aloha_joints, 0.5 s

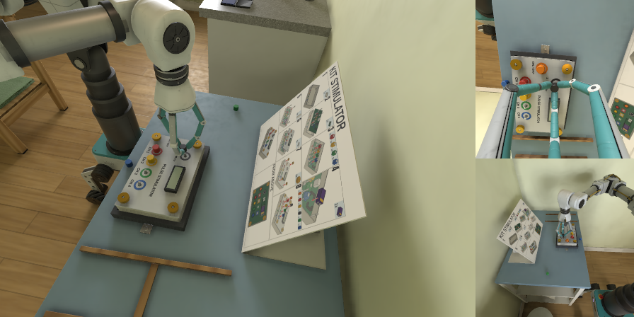R joints 102 78 -95 129 91 -90 76, 462 -367 84, 0 0 -100, 90 -43 0, 13, tips 0 -13 199, 11 5 199, -11 6 199. Torso joints 281. Base. Camera 627 -747 557, -4 62 -78, 98 16 8
[1.778, 1.368, -1.666, 2.251, 1.591, -1.571, 1.327, 0.07, 0.000, -0.013, 0.199, 0.011, 0.005, 0.199, -0.011, 0.006, 0.199, 0.281, 0.000, 0.000, 0.000]

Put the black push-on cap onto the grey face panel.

[1.769, 1.361, -1.669, 2.234, 1.584, -1.563, 1.318, 0.00, 0.000, -0.002, 0.195, -0.005, -0.004, 0.192, 0.005, -0.003, 0.193, 0.281, 0.000, 0.000, 0.000]
